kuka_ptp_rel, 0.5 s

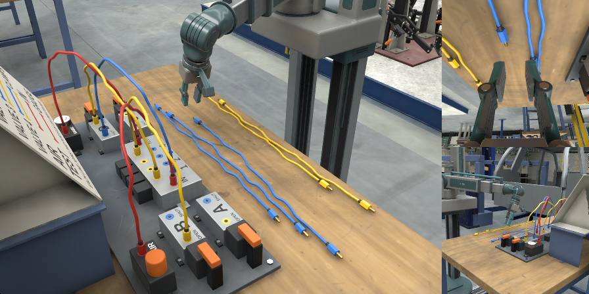R joints -27 87 67 64 -19 -99 -58, 569 179 91, -4 -38 -92, 99 -10 0, 25. Torso joints 700. Camera 1053 1131 633, -43 -71 -55, -85 53 -3

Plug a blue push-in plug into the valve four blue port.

PTP_REL {A1 -3.86, A2 -1.36, A3 -7.9, A4 -7.8, A5 -2.83, A6 2.41, A7 -4.84}
